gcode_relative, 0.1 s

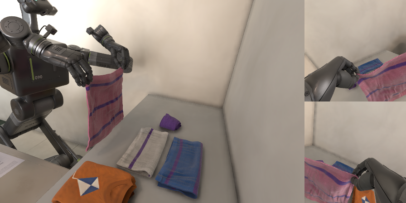R 515 -124 1126, 26 38 -89, 93 16 34, 0, tips 17 43 123, 22 58 126, 4 57 125, -13 51 122, -28 53 109. L 473 129 1127, 38 -27 -88, -93 -16 -35, 0, tips 16 -46 122, 22 -60 126, 4 -51 123, -13 -51 122, -28 -53 109. Base. Camera 954 -517 1304, -38 83 -40, 89 45 9

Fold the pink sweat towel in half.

T1 G91 G1 X-2.2 Y-0.2 Z-3.8 A-0.4 B-0.1 C-0.2 S0.0
T2 G91 G1 X-2.6 Y-0.2 Z-3.7 A0.5 B-0.1 C0.3 S0.0
